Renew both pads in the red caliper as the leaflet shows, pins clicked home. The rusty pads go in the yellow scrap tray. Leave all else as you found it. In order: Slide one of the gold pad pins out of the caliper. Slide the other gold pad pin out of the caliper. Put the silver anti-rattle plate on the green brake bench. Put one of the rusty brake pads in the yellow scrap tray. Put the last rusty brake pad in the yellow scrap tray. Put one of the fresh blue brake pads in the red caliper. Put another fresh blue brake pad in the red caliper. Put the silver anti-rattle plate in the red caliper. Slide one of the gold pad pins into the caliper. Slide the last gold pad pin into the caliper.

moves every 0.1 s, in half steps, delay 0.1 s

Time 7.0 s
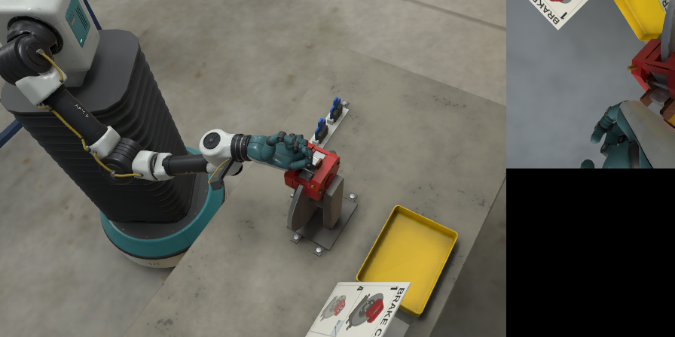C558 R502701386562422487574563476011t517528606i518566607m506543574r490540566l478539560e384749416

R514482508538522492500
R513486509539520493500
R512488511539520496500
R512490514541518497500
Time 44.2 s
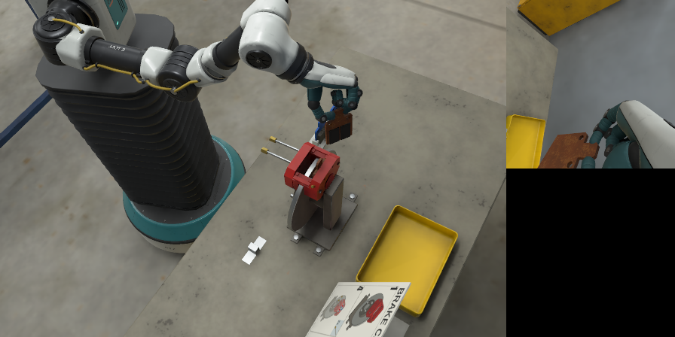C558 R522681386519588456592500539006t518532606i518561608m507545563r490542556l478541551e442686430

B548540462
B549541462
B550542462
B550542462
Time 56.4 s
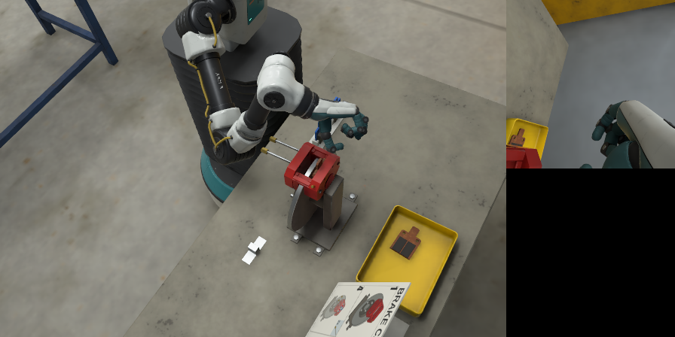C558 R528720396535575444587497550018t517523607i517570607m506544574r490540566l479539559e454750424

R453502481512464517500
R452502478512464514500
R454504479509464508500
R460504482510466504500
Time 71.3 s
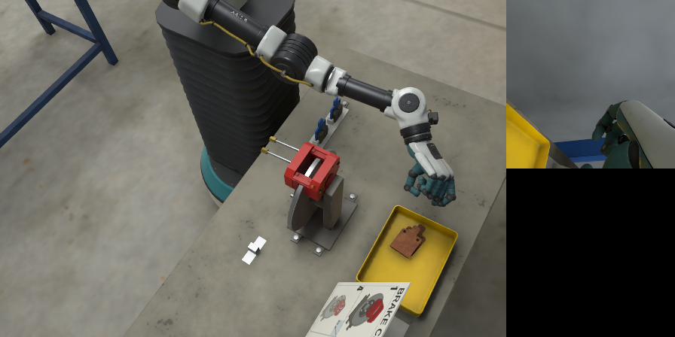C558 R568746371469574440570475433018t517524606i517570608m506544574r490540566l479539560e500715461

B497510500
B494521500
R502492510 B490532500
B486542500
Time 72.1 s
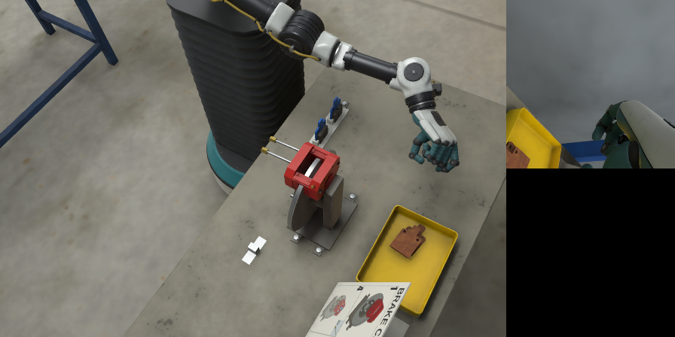C558 R575745395469574440570474433018t517524606i517570608m506544574r490540566l479539560e506715485

B485546500
B488539500
B491529500
B494517500
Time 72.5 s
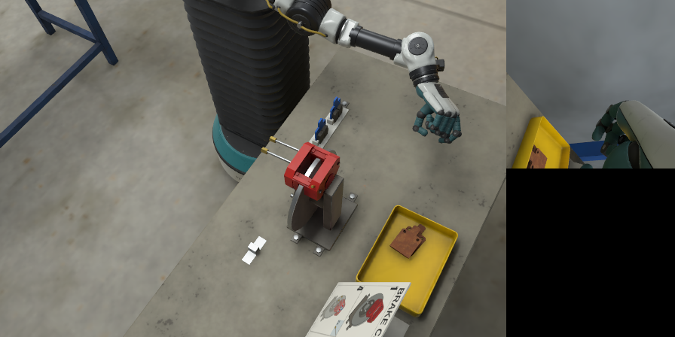C558 R580745414469574440570474433018t517524606i517570608m506544574r490540566l479539560e512715503

hold
hold
hold
hold
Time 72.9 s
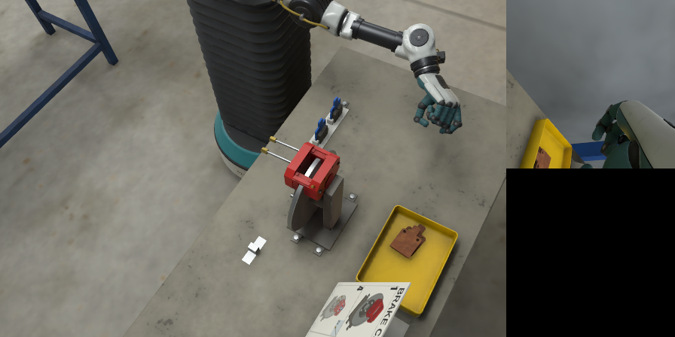C558 R581746418469574440570474433018t517524606i517570608m506544574r490540566l479539560e513714508

hold
hold
hold
hold
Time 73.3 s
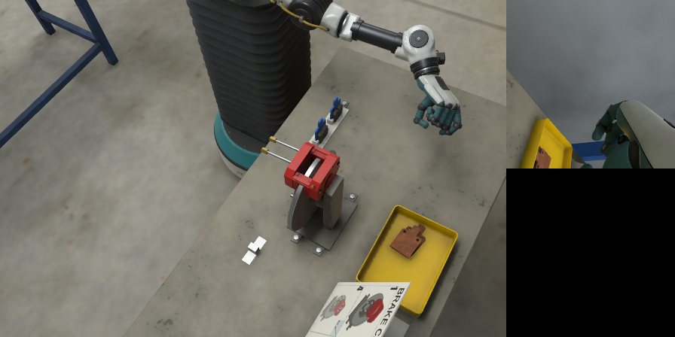C558 R581745418469574440570474433018t517524606i517570608m506544574r490540566l479539560e513715508

hold
hold
hold
R496498504500496500500
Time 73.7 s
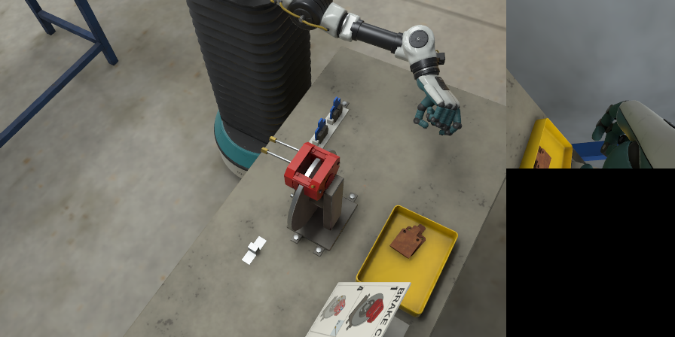C558 R581746418469574440570475433018t517524606i517570608m506544574r490540566l479539560e513715508

R490502507501492501500
R481508509504484504500
R471512511506478505500
R458518516507470507500
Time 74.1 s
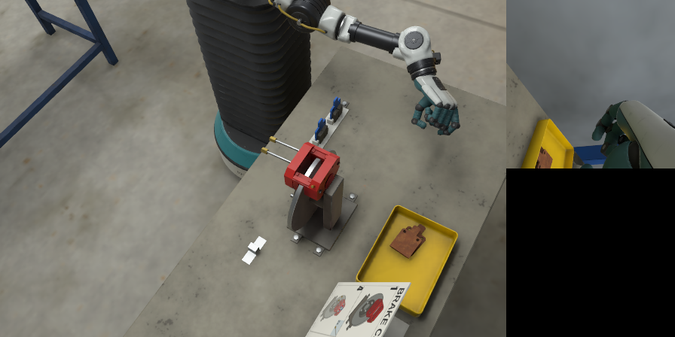C558 R580747419471574439573476436018t517524606i517570608m506544574r490540566l479539560e511719509

R447520522507464507500
R443522526506460508500
R443520526505460507500
R444522528505460507500
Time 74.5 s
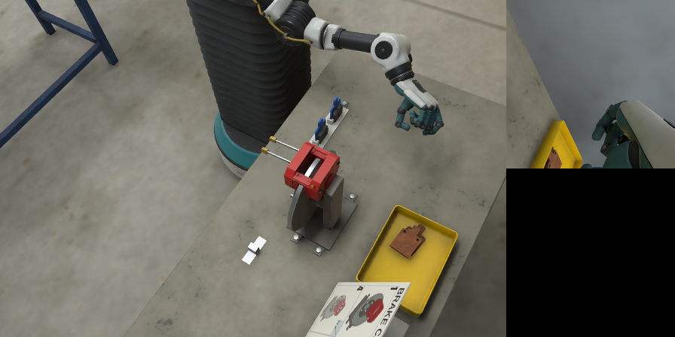C558 R571751422482576438586482453018t517524606i517570608m506544574r490540566l479539560e500734513

R447522527505458507500
R449522529503458506500
R449520526504458504500
R449520526504460504500
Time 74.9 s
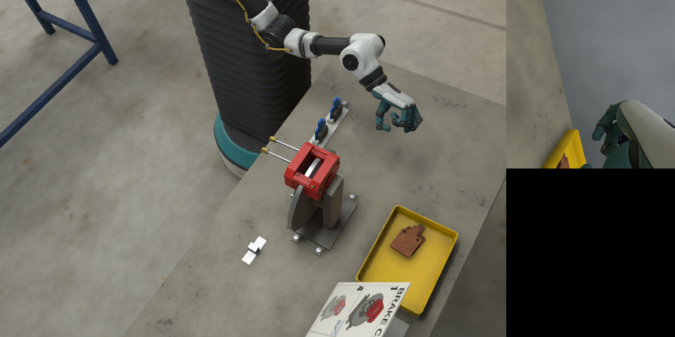C558 R562756427496577436597487478018t517524606i517570608m506544574r490540566l479539560e487745514

R447520525504458504500
R447520527504458504500
R446518526504458504500
R444518528503460506500
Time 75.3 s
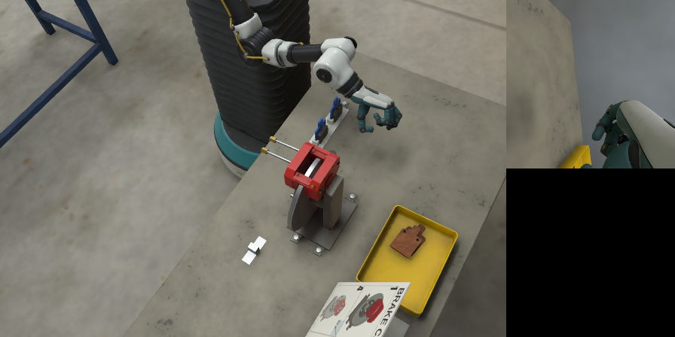C558 R552761432511579439599489505018t517524606i517570608m506544574r490540566l479539560e471751510

R444518528505460507500
R444516528505460507500
R443514529505460510500
R442514530505460510500
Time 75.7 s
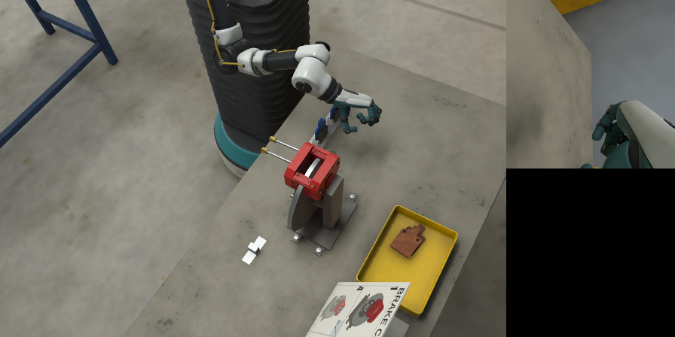C558 R543764437524580445595493531018t517524606i517570608m506544574r490540566l479539560e453751503

R443512532505460510500
R442510533503460508500
R442508533503460508500
R440506535503460508500
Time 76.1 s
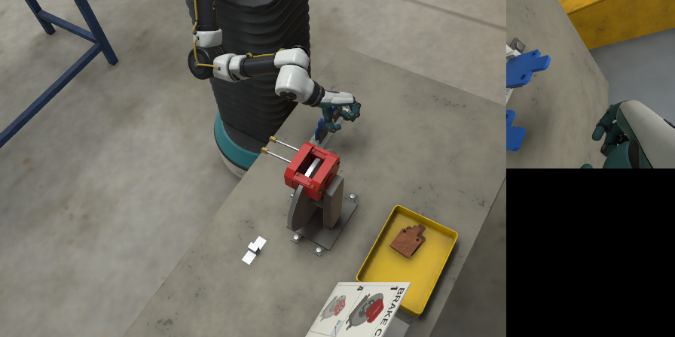C558 R532767444533583454583498555018t517524606i517570608m506544574r490540566l479539560e436745496

R443506535505460510500
R449504532505464507500
R456504527506470505500
R468506520504480504500
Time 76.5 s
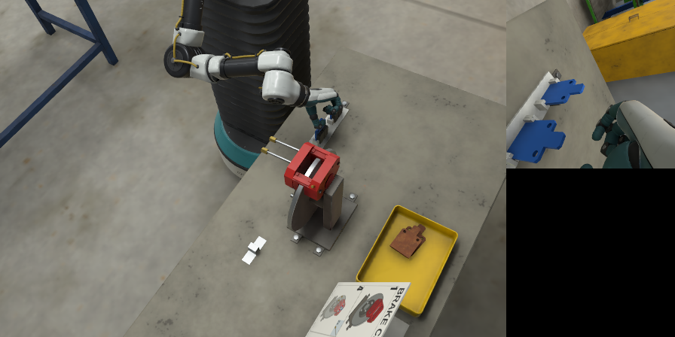C558 R522769451539585465566500575018t517524606i517570608m506544574r490540566l479539560e422736489

R481506512503486503500
R492504506
hold
R500500500
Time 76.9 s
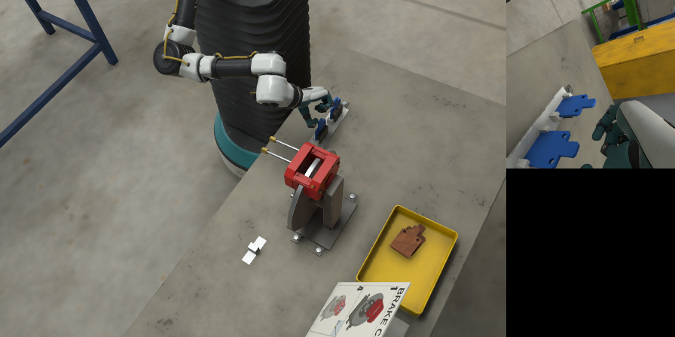C558 R517770454541586472557500582018t517524606i517570608m506544574r490540566l479539560e418731486

R500498500
hold
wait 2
R501500501
hold
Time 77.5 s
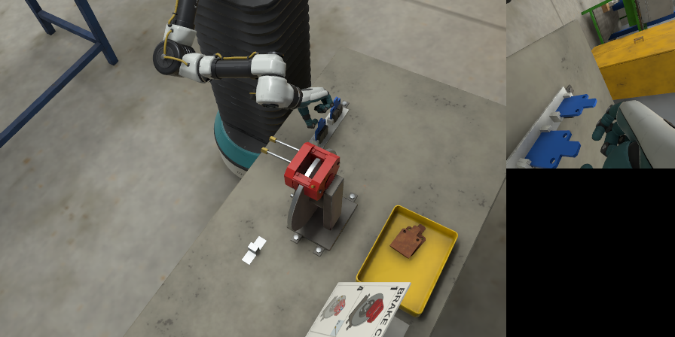C558 R517771454541587472557500582018t517524606i517570608m506544574r490540566l479539560e418731486

hold
hold
R503504503
R503512503500498500500
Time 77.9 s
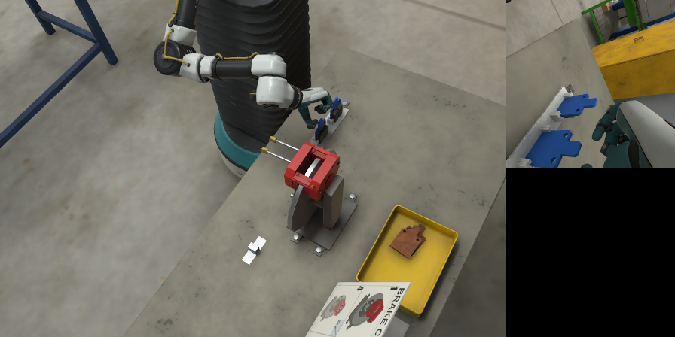C558 R517771454541587472557500582018t517524606i517570608m506544574r490540566l479539560e418731486

R503522503
R503528503499496501500
R502528504
R503520503
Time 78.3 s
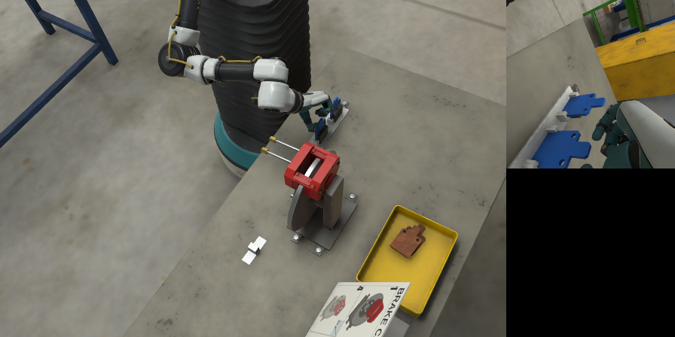C558 R517776454541587472556500583018t517524606i517570608m506544574r490540566l479539560e420735489

R500510503
hold
hold
Rt501505500i501495500
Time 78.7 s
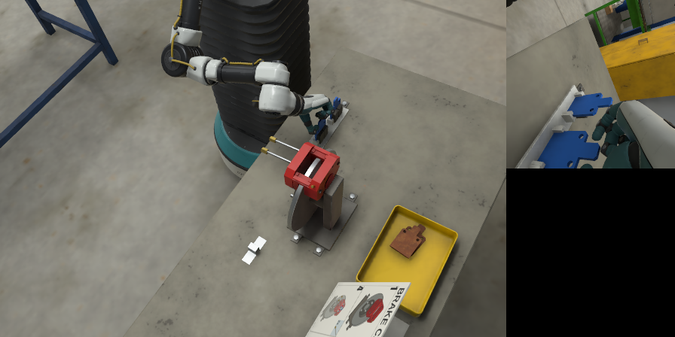C558 R518778454541587472555500583018t517524606i517570608m506544574r490540566l479539560e421737490

R501496501
Rt500504500i500495500
Rt500502500i500495500
Ri501495500
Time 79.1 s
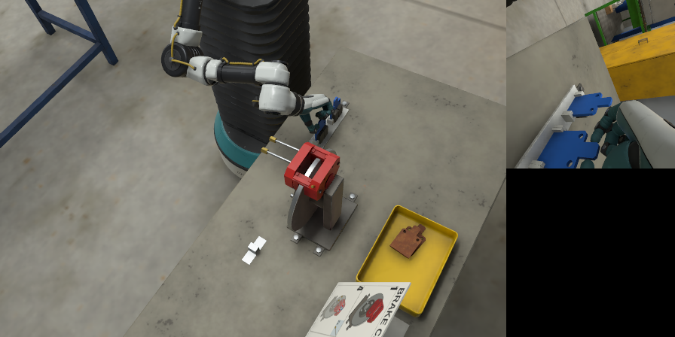C558 R518778454541587472555500583011t518528606i517565608m506544574r490540566l479539560e421737490

Rt500502500i501495500
Rt500503500i500500499
Rt500502499i500496498
Rt501509496i502490495m500500497r500500498l500501498
Rt501515492i503484491r500500497l501500497
Rt502517492i504483490m500500497l501500497
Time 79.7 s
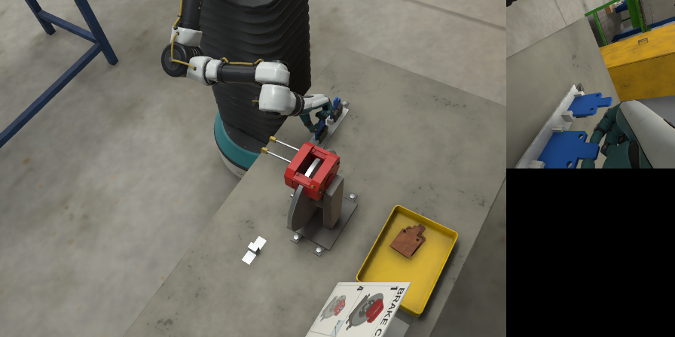C558 R518778454541587472555500583007t518531606i518561608m506544573r490540565l479539559e421737490

Rt502518491i503482489m500500497r500500497l501500497
Rm500500497r500500497
Rm500500497r500500497l500500498
Rm500500497r500500497l500500498
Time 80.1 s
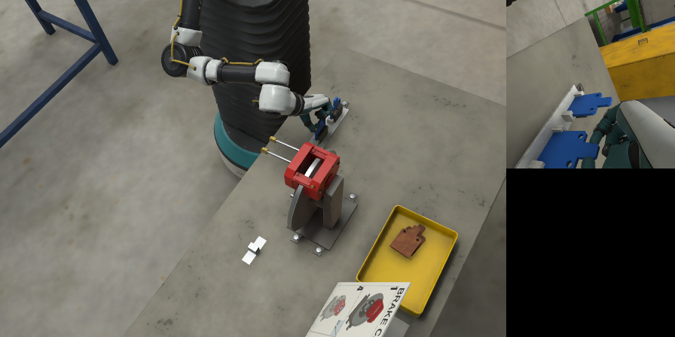C558 R518778454541587472556500583006t518532606i518561608m506544569r491540561l479539555e421737490

hold
R500492503i504481489m500500497r500501497l500501498
R500480503
R501464501
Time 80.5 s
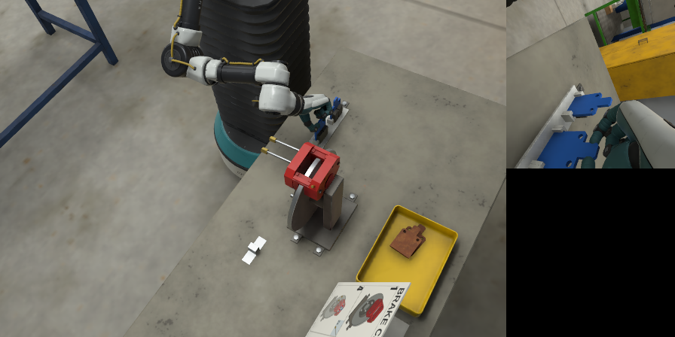C558 R518778454541587472555500583006t518532606i518561608m506544565r491540558l479540553e421737490

R501446501500502500500m500501498r499501499l500501499
R501444496501508501500
R502448489503518503500
R505458480504528504500r500502499l500501499
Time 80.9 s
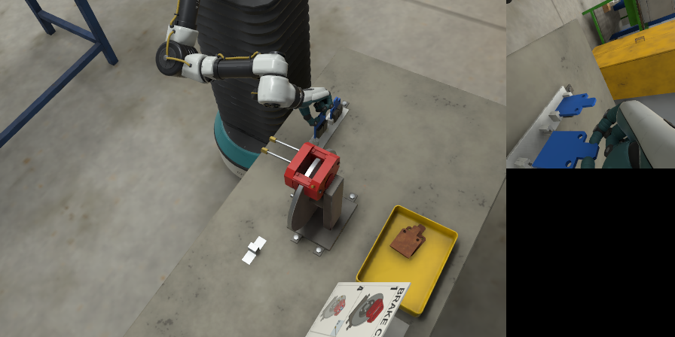C558 R518769453540587472558500581006t518532607i518561609m506545563r490541557l478541551e419732486

R506460476504536504500
R509460473507540504500
R510458471507542504500
R510458471507544501500
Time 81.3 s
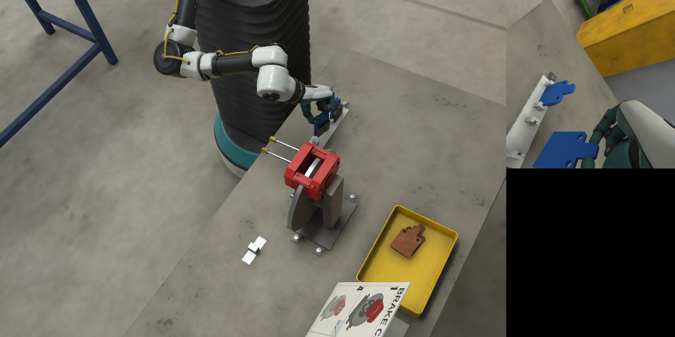C558 R518763448530590467576499565006t518532607i518561609m506545563r490543556l478542551e419729484

R510456471506544500500
R509456473507544498500
R510454474507542498500
R510452474507542498500
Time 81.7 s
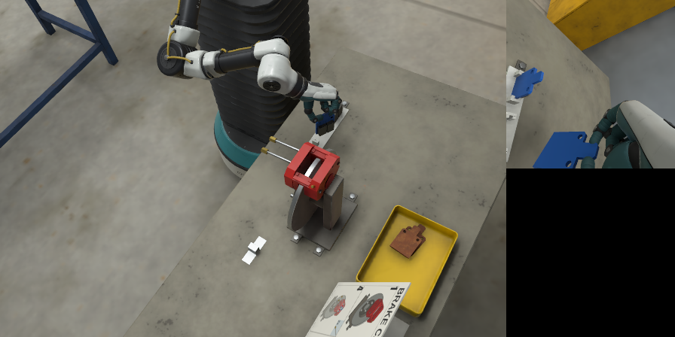C558 R520755442520591464591496541006t518532606i518561609m506545563r490543556l478542551e421730484

R509450473507544498500
R506452473507544498500
R505452474506544500500
R502454474506542500500
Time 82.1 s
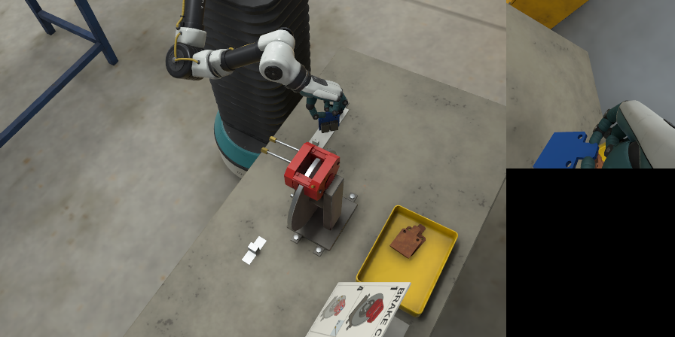C558 R521747436511593465599494513006t518532606i518561609m506545563r490543556l478542551e427732483

R500454473504542498500
R499454472504544498500
R498454473504544498500
R496454475506544500500
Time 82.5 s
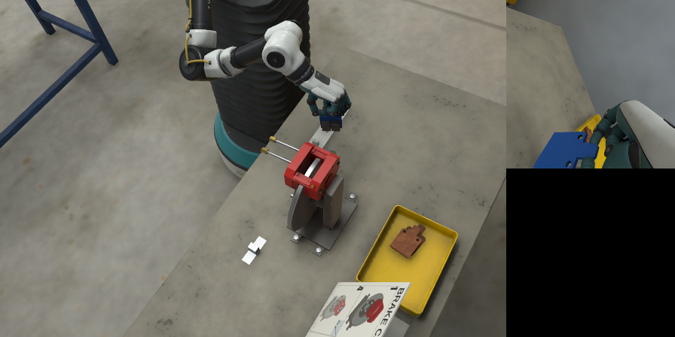C558 R521739430502594467598493484006t518532606i518561609m506545563r490543556l478542551e435734483

R495456476506542500500
R494456478506544497500
R494456478506542497500
R492456476504542496500
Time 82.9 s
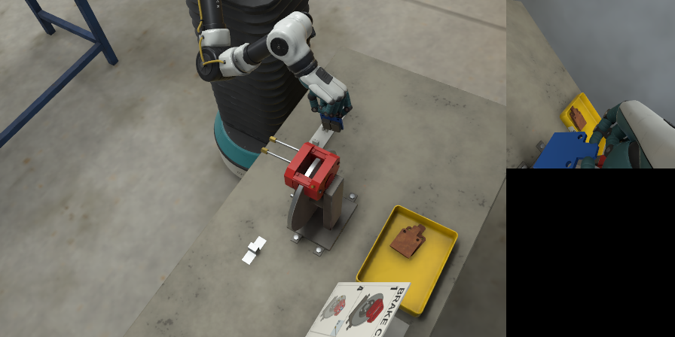C558 R519731425494596471590493457006t518532606i518561609m506545563r490543556l478542551e447735483

R492456476503542497500
R491456478503544497500
R491456478503544497500
R491458475503544494500
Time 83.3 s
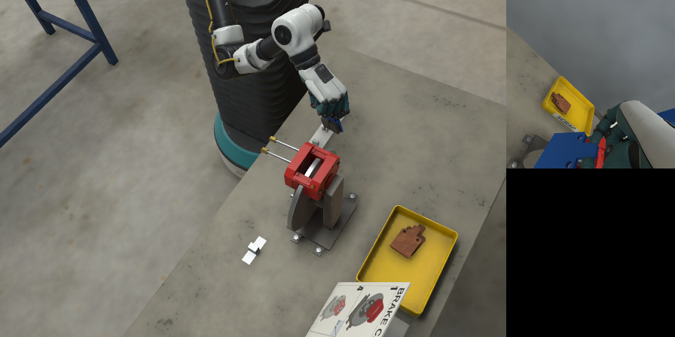C558 R517724420489597477574492433006t518532606i518561609m506545563r490543556l478542551e458734483

R491460475503544494500
R489460476503542494500
R489462476503542497500
R489464476503542497500
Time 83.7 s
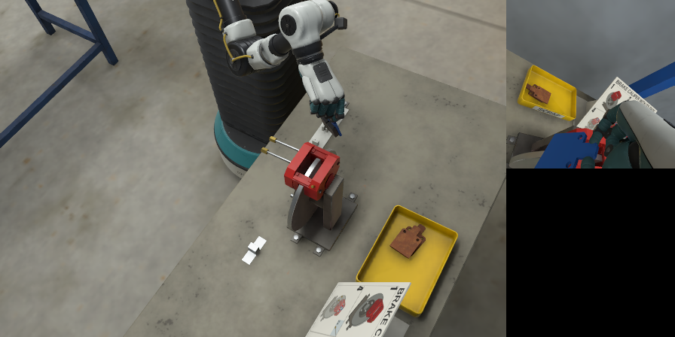C558 R515717415487598483551492415006t518532607i518561609m506545563r490543556l478542551e469730482

R489468476501544496500
R489470476503544494500
R489474476504544496500
R488478475504542496500
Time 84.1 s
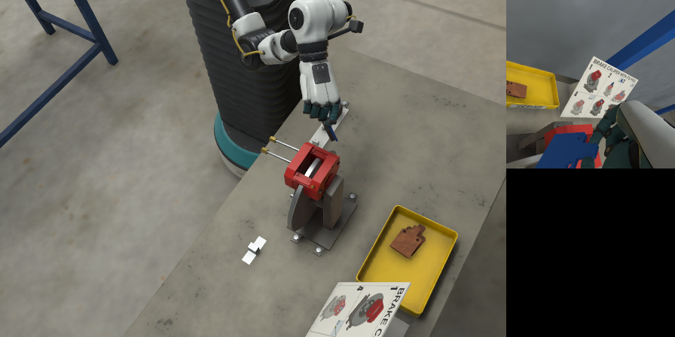C558 R513712410486598489524493403006t518532607i518561609m506545563r490543556l478542551e478724481

R485482475504542496500
R483486474503544494500
R484488477503544494500
R482494475504544496500
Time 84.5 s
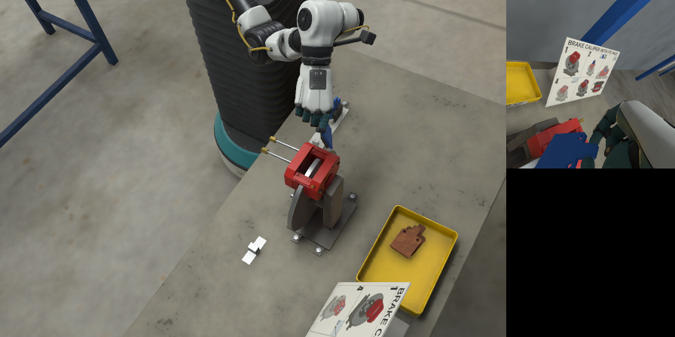C558 R511710405487599496496495400006t518531607i518561609m506545563r490543556l478542551e483717479

R481496477503542497500
R478500477503542497500
R475504477501542496500t500517490i504481487
R474508478501542496500
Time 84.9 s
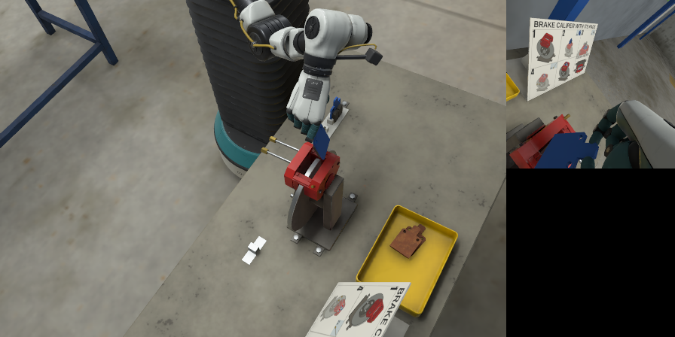C558 R507710400489599502468498405006t518531607i518561609m506545563r490543556l478542551e486711477

R475510483500538497500
R481508488500528497500
hold
hold
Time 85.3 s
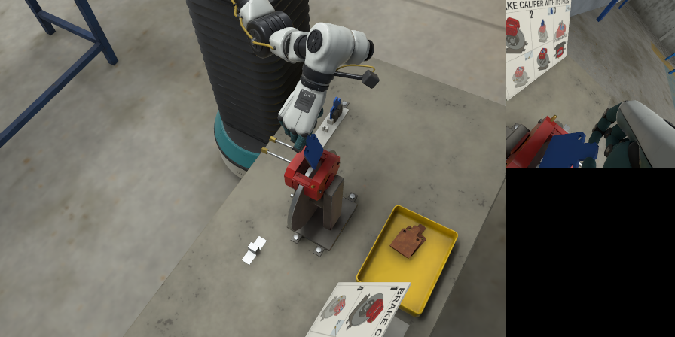C558 R503713396492600505447500415006t516532607i519561609m506545563r490543556l478542551e487706476

hold
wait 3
R499494504
Rt503517490
hold
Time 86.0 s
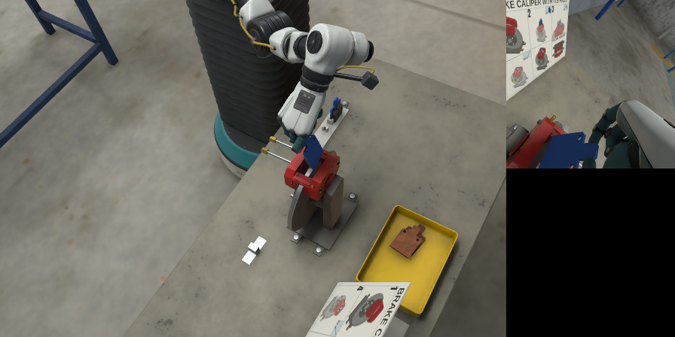C558 R503713396492600505447500415006t516532607i519561609m506545563r490543556l478542551e486706476

hold
R496500502500504500500
R493506502500508500500
R494504500
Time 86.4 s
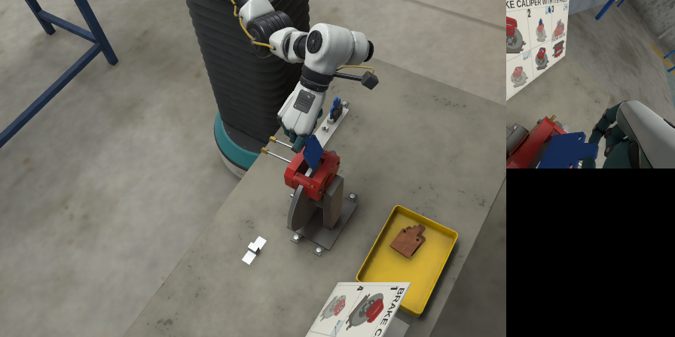C558 R503713396492600505447500415006t517532607i519561609m506545563r490543556l478542551e486706476

hold
hold
R499494504
hold
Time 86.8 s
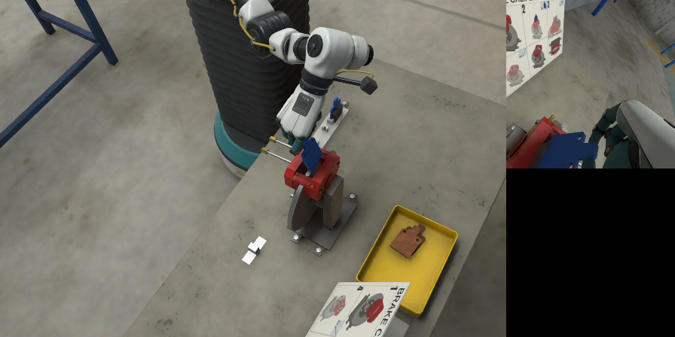C558 R502715396492600505444500417006t517532607i519561609m506545563r490543556l478542551e486706475

R499496504
R502496504497504500500
R504496504496508502500
R507496504496510502500
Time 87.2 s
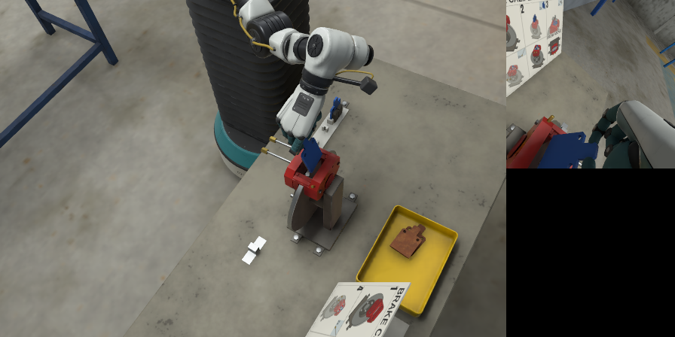C558 R502715396492600504443499418006t517532607i519561609m506545563r490543556l478542551e486706476

R506498503497508503500
R503506503497506503500
R502512504
R500518503497502500500
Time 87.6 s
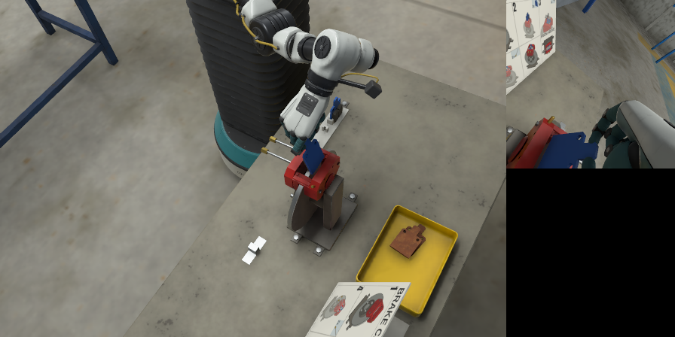C558 R503716396490599503439497421006t517532607i519561609m506545563r490543556l478542551e488705476

R501514501
R506506500
R508496500
R510492498
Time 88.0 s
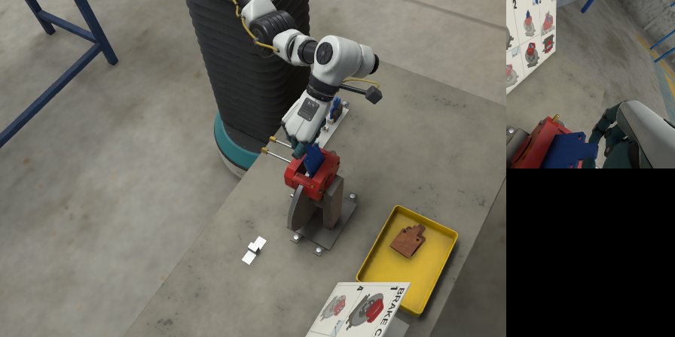C558 R504719395490600503439496421006t517532607i519561609m506545563r490543556l478542551e488707477

hold
R503494500
hold
hold
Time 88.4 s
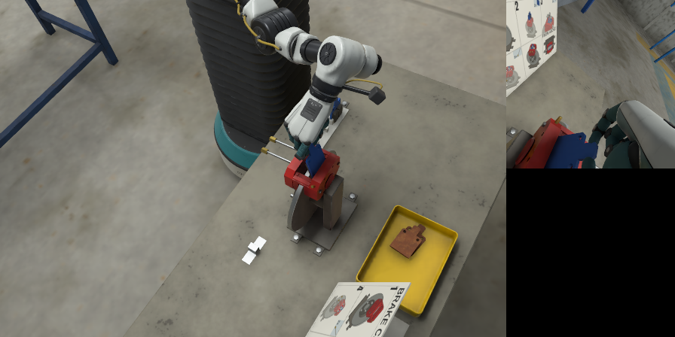C558 R505719394490599503439496421006t517532607i519561609m506545563r490543556l478542551e489705477

R499494504t503517490
hold
R501496501
R504500498
R508502497
R510502498
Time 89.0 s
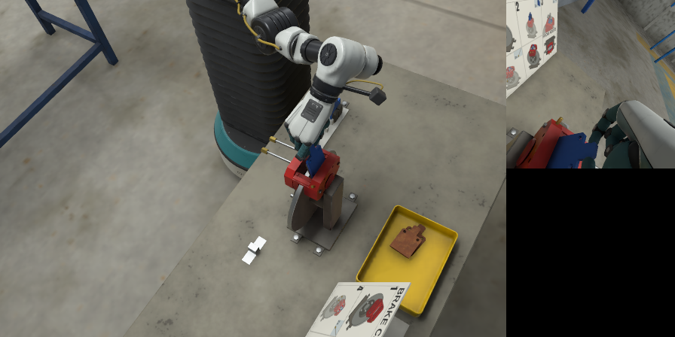C558 R506719394490600503439496421006t517532607i519561609m506545563r490543556l478542551e490705477

R510502498
R508502497
R507502498
R507502498
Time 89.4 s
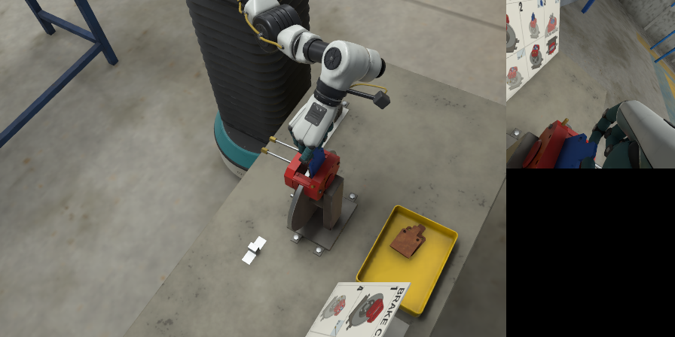C558 R508721393490599503439496421006t517531607i519561609m506545563r490543556l478542551e491703477

R507504498
R506506500
R504506501
R503506503
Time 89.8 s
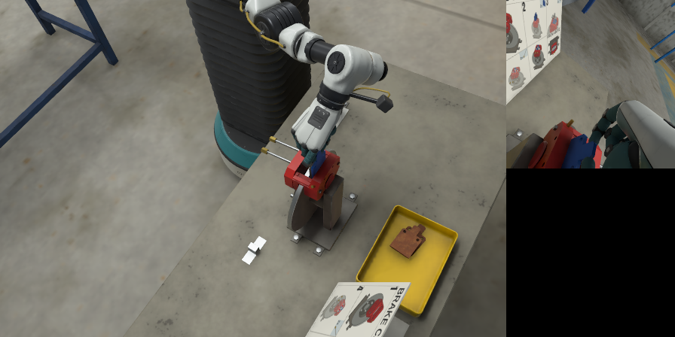C558 R509723392490599503439496421006t517531607i519561609m506545563r490543556l478542551e492702477

R501506501
R500508503
R500508503
R500508503
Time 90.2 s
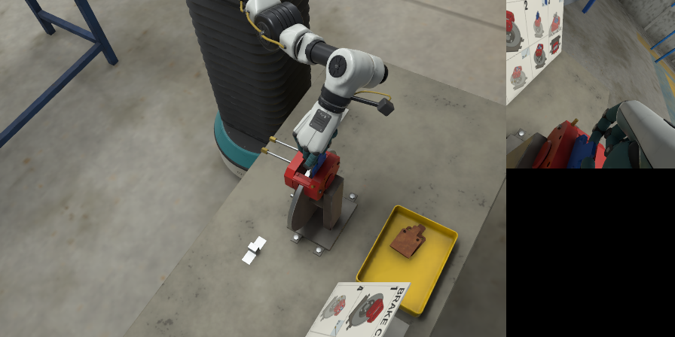C558 R510725392490600503439496421006t518531607i519561609m506545563r490543556l478542551e492702478

R500508503
R500508503
R500508503
R500506503
